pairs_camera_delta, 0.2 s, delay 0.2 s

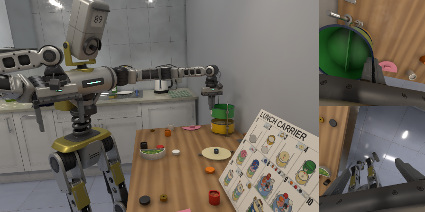R -306 54 715, 6 97 24, -81 18 -56, 110. L 296 9 1281, 6 97 24, -100 7 -5, 4. Base. Camera 481, -6 -97 -24

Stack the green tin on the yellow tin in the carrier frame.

R: position x=+0 y=+0 z=+0 | L: position x=+2 y=+31 z=+8 rotation rx=+0.0 ry=+0.1 rz=-0.3 grip=-4 | base forward=+0 left=+0 turn_left=+0.0
